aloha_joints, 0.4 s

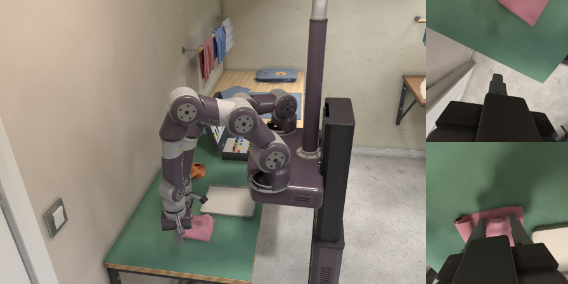R joints -33 83 -9 90 0 16 30, 414 45 15, -1 -1 -100, 6 -100 1, 53. L joints 25 35 23 116 39 8 -136, 349 302 158, 3 -9 -100, -95 -31 0, 0. Torso joints 889. Base. Camera -45 1204 1040, 24 -85 -47, -97 -24 -6
[0.437, 0.618, 0.395, 2.020, 0.677, 0.148, -2.369, 0.00, -0.583, 1.448, -0.150, 1.574, 0.002, 0.280, 0.526, 0.57, 0.889, 0.000, 0.000, 0.000]

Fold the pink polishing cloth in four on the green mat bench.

[0.436, 0.618, 0.395, 2.021, 0.676, 0.147, -2.368, 0.00, -0.575, 1.443, -0.144, 1.586, -0.005, 0.266, 0.525, 0.62, 0.889, 0.000, 0.000, 0.000]
